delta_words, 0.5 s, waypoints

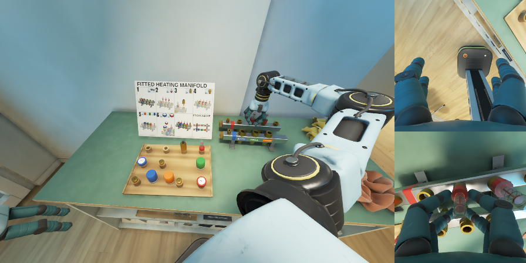R 296 445 542, 1 100 0, 97 -1 -26, 24, tips 18 -21 131, 19 19 131, -19 14 129, -19 -13 130. L -347 342 33, 0 100 0, 75 0 66, 112, tips 19 66 131, 19 -66 131, -19 -66 131, -19 66 131. Base. Head -41 44. Camera 550, 0 69 72, 100 0 0

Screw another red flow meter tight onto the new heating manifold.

R left 1 near 1 tipaway 0 close 19t500526488i500460476m500465478r500535477 L left 1 near 1 tipaway 0 B500500500
